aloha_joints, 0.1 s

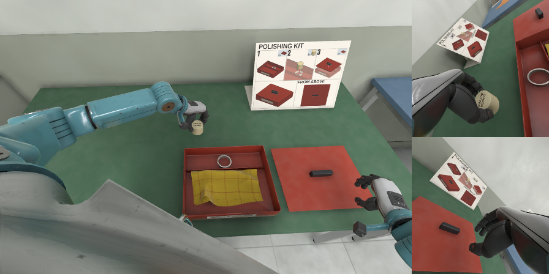R joints 16 58 -47 113 -8 -42 72, 468 -281 142, 37 3 -93, 92 7 37, 28, tips 15 25 124, 24 68 125, 6 68 125. L joints 32 50 -48 96 43 -49 19, 493 276 118, 0 0 -100, -94 33 0, 38, tips 15 -18 124, 22 -71 125, 4 -69 125. Torso joints 449. Base. Camera 95 33 676, 52 27 -81, 46 -89 0
[0.562, 0.871, -0.832, 1.675, 0.755, -0.852, 0.334, 0.39, 0.015, -0.018, 0.124, 0.022, -0.071, 0.125, 0.004, -0.069, 0.125, 0.271, 1.007, -0.816, 1.974, -0.138, -0.728, 1.249, 0.29, 0.015, 0.025, 0.124, 0.024, 0.068, 0.125, 0.006, 0.068, 0.125, 0.449, 0.000, 0.000, 0.000]

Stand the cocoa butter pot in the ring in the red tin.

[0.586, 0.829, -0.884, 1.707, 0.799, -0.861, 0.227, 0.24, 0.018, -0.051, 0.115, 0.021, -0.051, 0.119, 0.004, -0.058, 0.121, 0.271, 1.007, -0.816, 1.973, -0.138, -0.727, 1.249, 0.30, 0.015, 0.025, 0.125, 0.024, 0.069, 0.126, 0.006, 0.068, 0.125, 0.449, 0.000, 0.000, 0.000]
